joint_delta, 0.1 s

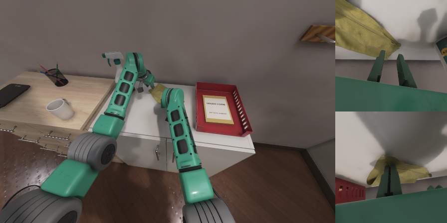R joints -33 59 7 34 152 80 167, 691 181 134, 49 21 -85, -40 92 0, 2. L joints 10 55 13 42 152 102 134, 760 350 186, 44 1 -90, 7 100 5, 30. Torso joints 164. Base. Head 23 52. Camera 270 29 660, 57 24 -79, 38 -92 0

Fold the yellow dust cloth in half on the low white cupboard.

R500497502502499502500498 L499489510511492513500500 B500500500
